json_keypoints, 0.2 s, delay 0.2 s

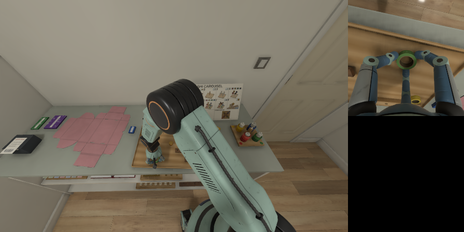R 363 276 23, 0 0 -100, 44 90 0, 42, tips 0 -27 147, 26 15 147, -26 15 147. Base. Head -8 48. Camera 47 199 766, 67 -9 -74, -13 -99 0
{"arm": {"points": [362.5, 276.3, 142.9, 348.8, 248.6, 22.9, 376.3, 304.0, 22.9], "thumb": [0.0, -27.3, 147.1], "index": [25.7, 15.0, 147.4], "middle": [-25.8, 14.8, 147.4]}, "base": [0.0, 0.0, 0.000], "head": [-0.132, 0.832]}

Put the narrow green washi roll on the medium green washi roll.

{"arm": {"points": [362.6, 276.4, 148.5, 352.7, 256.4, 28.5, 372.4, 296.1, 28.5], "thumb": [0.0, -14.0, 141.8], "index": [8.2, 4.7, 139.1], "middle": [-8.4, 4.6, 139.0]}, "base": [0.1, 0.0, 0.000]}
